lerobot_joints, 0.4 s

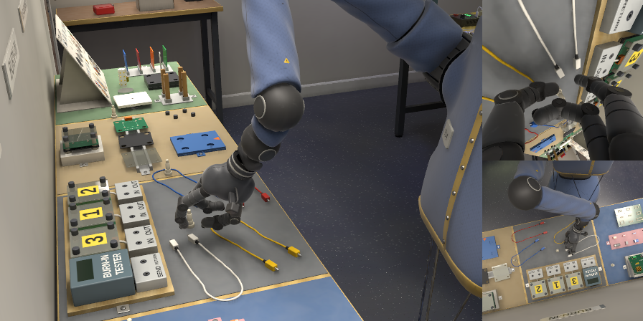R joints 130 5 -131 130 -68 -11 -159, 670 -80 50, 52 -27 -81, 85 16 50, 0, tips 0 -18 166, 15 30 178, -15 -25 119. Torso joints 567. Base. Camera 579 1049 720, -1 -91 -42, -100 2 -4
{"j1.pos": 129.9, "j2.pos": 5.1, "j3.pos": -131.0, "j4.pos": 130.2, "j5.pos": -67.7, "j6.pos": -11.3, "j7.pos": -159.5, "grip.pos": 0, "thumb_x.pos": 0.0, "thumb_y.pos": -17.6, "thumb_z.pos": 165.7, "index_x.pos": 15.2, "index_y.pos": 30.4, "index_z.pos": 177.9, "middle_x.pos": -15.2, "middle_y.pos": -25.3, "middle_z.pos": 119.2, "t1.pos": 566.9, "forward.pos": 0.0, "left.pos": 0.0, "turn_left.pos": 0.0}

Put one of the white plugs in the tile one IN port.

{"j1.pos": 128.2, "j2.pos": 5.3, "j3.pos": -131.8, "j4.pos": 130.0, "j5.pos": -66.7, "j6.pos": -14.5, "j7.pos": -162.0, "grip.pos": 0, "thumb_x.pos": 0.0, "thumb_y.pos": -17.6, "thumb_z.pos": 166.7, "index_x.pos": 15.2, "index_y.pos": 30.8, "index_z.pos": 178.0, "middle_x.pos": -15.2, "middle_y.pos": -25.3, "middle_z.pos": 118.7, "t1.pos": 566.9, "forward.pos": -0.1, "left.pos": 0.1, "turn_left.pos": 0.0}
